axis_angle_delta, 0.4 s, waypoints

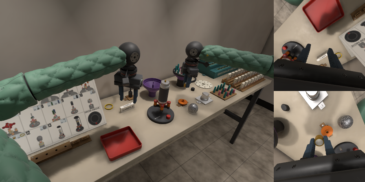R 792 -282 123, 1 -1 -100, -99 17 -1, 26. L 671 110 171, 0 0 -100, 59 81 0, 52. Camera 104 273 587, 80 -28 -54, -31 -95 4

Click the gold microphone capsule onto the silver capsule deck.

right position: -5.2 11.9 10.3; rotation: 0.00 0.01 1.00 52.6; gripper: 0.0
left position: 0.1 -0.1 0.0; rotation: -0.23 -0.09 -0.97 0.5
